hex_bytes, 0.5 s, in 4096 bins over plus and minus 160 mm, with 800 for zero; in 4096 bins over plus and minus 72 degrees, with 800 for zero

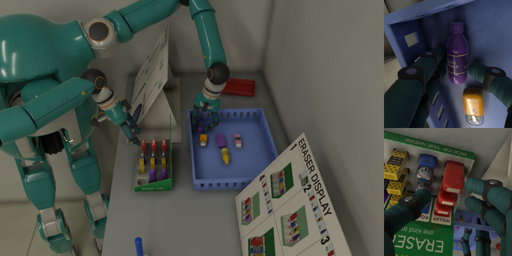R -168 764 850, 41 91 5, -31 9 95, 36, tips 0 -27 145, 12 26 146, -12 26 147. L 36 834 994, -25 97 7, 93 26 -26, 25, tips 0 31 144, 12 -13 156, -12 -9 156. Base. Camera 862, 1 65 76, 100 -2 0

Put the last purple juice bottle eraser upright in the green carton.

800800800800800800B6D800800800800800800800800800800800800800800800FC78007667E7800800800800800800800800800
